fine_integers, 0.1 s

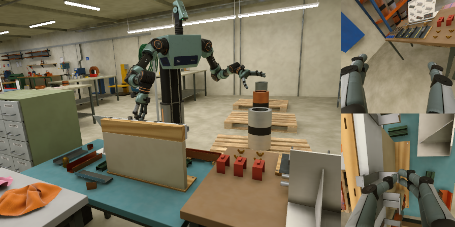R 444 -591 305, -12 -28 -95, -49 85 -19, 0, tips 0 -8 145, 12 8 147, -12 9 147. L 536 286 426, 91 -14 -39, -34 -79 -52, 126, tips 0 75 145, 12 -74 147, -12 -74 147. Base. Camera 1572 -1095 614, -82 52 -23, 55 83 -6
44387,-59138,30526,7211,-28446,3599,0,0,-771,14518,1151,840,14733,-1152,906,14659,53640,28624,42620,-22665,8906,-15744,12610,0,7512,14546,1151,-7407,14654,-1152,-7407,14654,0,0,0

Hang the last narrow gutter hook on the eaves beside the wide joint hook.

44432,-59144,30601,7207,-28459,3614,0,0,-90,14254,1152,345,14551,-1151,428,14473,53614,28633,42632,-22662,8899,-15762,12610,0,7516,14544,1151,-7410,14652,-1152,-7410,14652,4,-22,3
